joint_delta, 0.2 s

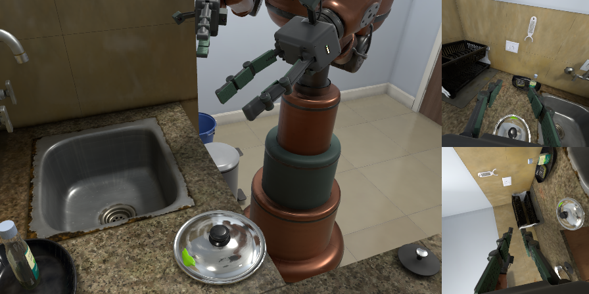R joints 16 7 -50 108 32 -30 73, 482 234 1234, 39 91 -13, 0 -14 -99, 31. L joints 7 -3 36 129 16 -71 155, 515 536 1247, 88 22 -43, 20 -98 -9, 68. Torso joints 718. Camera 739 1036 1540, -29 -76 -58, -94 35 1

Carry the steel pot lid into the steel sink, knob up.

R497498501494507505488500 L511482517497500500474500 T481
